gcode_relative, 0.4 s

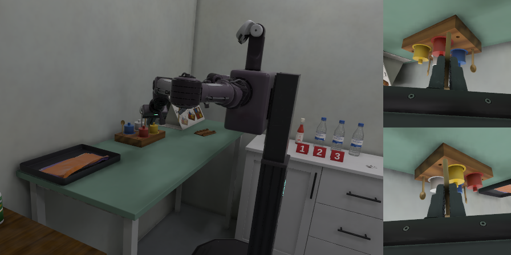R 479 -164 157, 52 47 -71, -67 74 0, 7. L 479 167 157, 52 -48 -71, 67 74 0, 7. Base. Camera -222 1312 489, 37 -89 -25, -91 -41 8

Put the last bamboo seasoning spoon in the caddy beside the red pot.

T1 G91 G1 X6.2 Y2.3 Z0.5 A0.0 B0.1 C0.5 S0.0
T2 G91 G1 X6.2 Y0.3 Z0.0 A0.1 B0.0 C-0.5 S0.0
M100 (base) 0.0 -0.3 0.0
